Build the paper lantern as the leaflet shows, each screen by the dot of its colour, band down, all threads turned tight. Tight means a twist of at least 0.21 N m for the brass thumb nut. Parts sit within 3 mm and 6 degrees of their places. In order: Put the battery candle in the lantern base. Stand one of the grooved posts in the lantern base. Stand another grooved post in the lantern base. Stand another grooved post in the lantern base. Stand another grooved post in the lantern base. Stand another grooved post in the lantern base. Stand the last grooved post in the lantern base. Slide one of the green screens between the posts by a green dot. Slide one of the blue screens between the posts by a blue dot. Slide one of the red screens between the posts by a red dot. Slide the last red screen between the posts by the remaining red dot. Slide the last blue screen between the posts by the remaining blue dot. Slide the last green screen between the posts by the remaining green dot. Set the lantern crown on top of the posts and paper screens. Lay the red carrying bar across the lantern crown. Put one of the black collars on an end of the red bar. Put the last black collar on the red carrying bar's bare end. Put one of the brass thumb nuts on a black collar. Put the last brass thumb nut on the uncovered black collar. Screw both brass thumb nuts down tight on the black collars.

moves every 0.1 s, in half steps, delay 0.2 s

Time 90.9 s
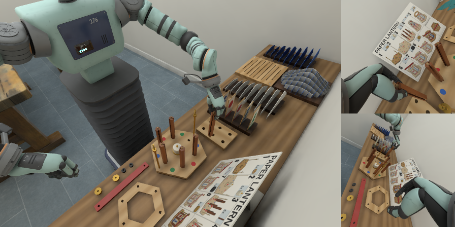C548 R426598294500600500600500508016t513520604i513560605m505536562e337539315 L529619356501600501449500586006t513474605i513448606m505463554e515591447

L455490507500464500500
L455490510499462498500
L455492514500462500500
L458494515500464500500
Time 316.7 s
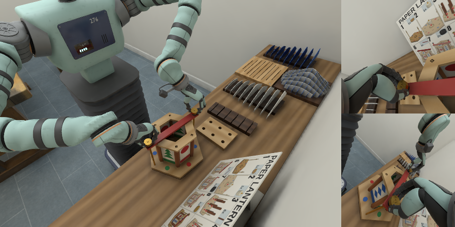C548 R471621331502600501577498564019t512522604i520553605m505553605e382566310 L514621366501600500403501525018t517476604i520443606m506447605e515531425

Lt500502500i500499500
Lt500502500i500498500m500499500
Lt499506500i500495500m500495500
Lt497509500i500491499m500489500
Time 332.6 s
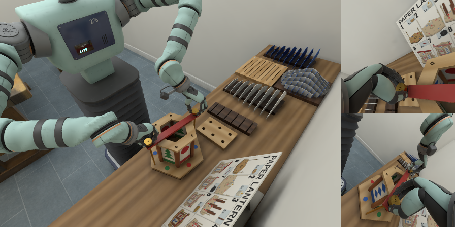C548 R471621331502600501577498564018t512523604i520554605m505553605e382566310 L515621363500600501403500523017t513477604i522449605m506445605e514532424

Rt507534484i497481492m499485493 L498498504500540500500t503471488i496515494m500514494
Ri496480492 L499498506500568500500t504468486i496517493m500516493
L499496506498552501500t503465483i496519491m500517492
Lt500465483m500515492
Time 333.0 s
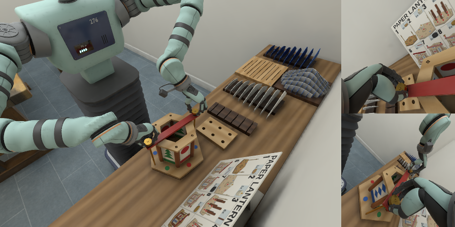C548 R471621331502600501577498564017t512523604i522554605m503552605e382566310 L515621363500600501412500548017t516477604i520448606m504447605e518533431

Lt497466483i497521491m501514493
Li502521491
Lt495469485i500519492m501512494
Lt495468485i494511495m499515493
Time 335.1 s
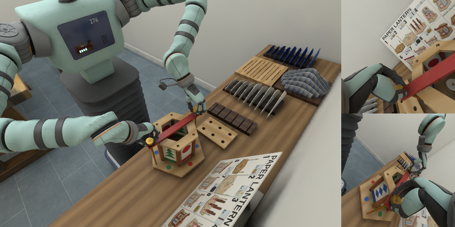C548 R471621331502600502576497565015t510527603i523553605m504557606e383566310 L515621363500600500423500564011t513474604i519455604m506445605e521534435

hold
hold
Rt508524490i495481492m501479491
Rt503509498i498493498m501493498
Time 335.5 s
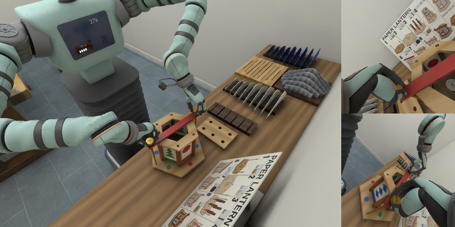C548 R471621331502600502576497565016t509527604i522553606m503557606e383566310 L515621363500600500423500564011t513473603i518455604m508446604e521534435

Rt501500500i501500500m501500500
Rt501499500i500501500m501501500
Rt501498500i500501500m501501500
Rt500497500i499501499m500500499
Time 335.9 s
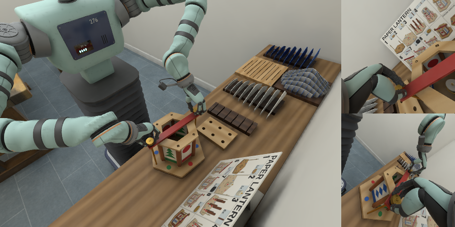C548 R471621331502600502576497564020t509526604i524556606m503561607e383566310 L515621363500600500423500564011t513473603i518455604m508446604e521534435

Rt500493500i499505499m500503499
Rt501488500i499510499m501508498
Rt502488501i497512499m503509498
Rt502492501i496509499m503507498 Lt500472486i499509496m496520491
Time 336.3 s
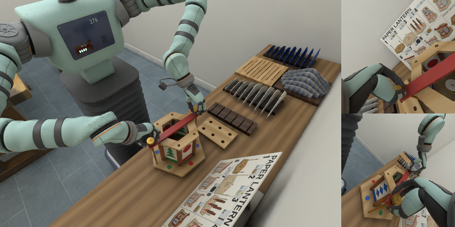C548 R471621331502600501577498564033t510520604i524562605m502567606e382566310 L515621363500600500423500564004t511470602i517461602m508446604e521534435

Rt502496500i494504499m503500498 Lt507481490m498510496
Ri495501500m503497499 L502496506i499510495m498510496
Ri496499500m503495499 L501494504t503511506i502492504m498494503
Ri497496500m503494499 L501480504t502509507i502495505
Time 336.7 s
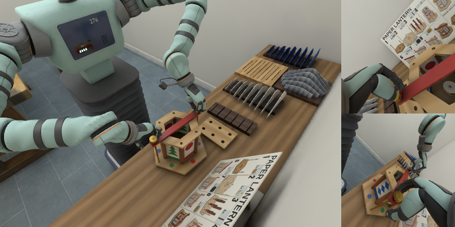C548 R471621331502600501576498564050t512512604i520573604m505577604e382566310 L515620364500600501423500564000t510457598i518463601m508454602e521534435

Ri498494500m502493499 L501468504t502515506i503489504m498497502
Ri499493500m501492500 L498472504t502519504i502487501m499493501
Ri499493500m500492500 Lt501520501i501482500m500488500
Ri500492500m500492500 Lt500518500i500481500m500485500
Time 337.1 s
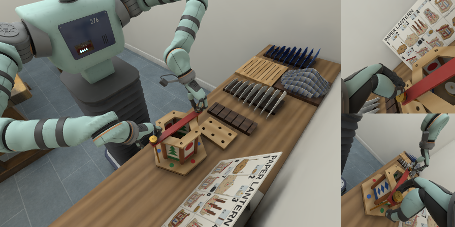C548 R472621331502600501577498564049t513512604i517572605m507574604e383566310 L516616364500600501423500564008t512470604i520453605m506448605e521531437

Rm500493500 Li500486500
Ri500493500m500493500
Ri500493500
Ri501492500m499493500
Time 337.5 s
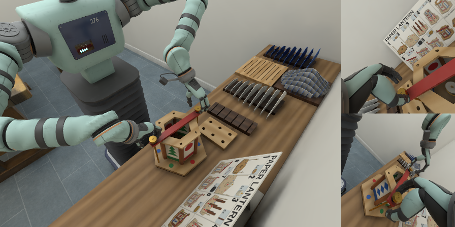C548 R472621332502600501577498564046t513512604i518570605m506572605e383566310 L516616364500600501423500564041t512487604i520434605m506433605e521531437

hold
Ri501493500
Ri501493500
Rm500494499 L501498507e500494503
L505500514
Ri500493499 L504506512
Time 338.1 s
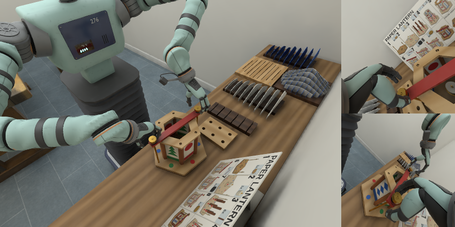C548 R472621332502600501577498564045t513512604i520568606m506570606e383566310 L516616364500600501423500564043t512488604i520433605m506433605e521530437

Rt500502500i500496499m500496499 L499512506t500498500i499502500m500502500
R498498497t500506500 L496516501t501495500
R500498497t501514498i499492499m500492498 L494516499500496500500t500499500i500501500
R499498498t502521495i499487498m499488497 L497508500500482500500
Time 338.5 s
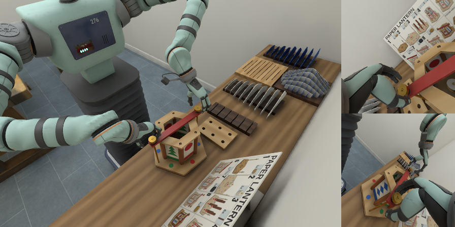C548 R472621332502600501577498564044t513512604i520567605m506570605e383566310 L517618366500600500423500564042t512488604i520434605m506433605e521531438

L497500500500468500500t500501500
Rt499489502i499500500m500498501 L494496499499462498500
Rt498483504 L496496501499460498500
Rt498482503i500504501 L498498501500460500500
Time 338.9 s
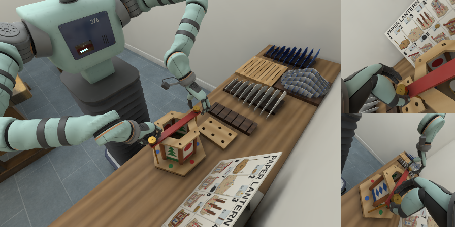C548 R473621332502600501577498564021t514529601i520561604m505563604e383566310 L517621366500600500415500553039t512486604i520435605m506435605e520533435

Rt500493501i500502501 L498498501500464500500
Rt500499500 L498496501502478499500
Ri500499500
hold
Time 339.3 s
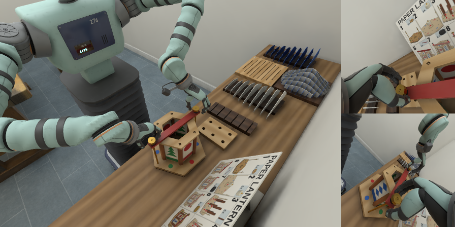C548 R472621331502600501577498564042t512512605i520566606m505566606e383566310 L517621366500600500403500524039t512486604i520435605m506435605e516532427

Rt500504500i500496500 Lt500497500i500503500m500503500
Rt500506500i500494500 Lt500495500i500505500m500505500
Li500505500m500505500
Rt500505500i500499500 Lt500496500i500505500m500505500
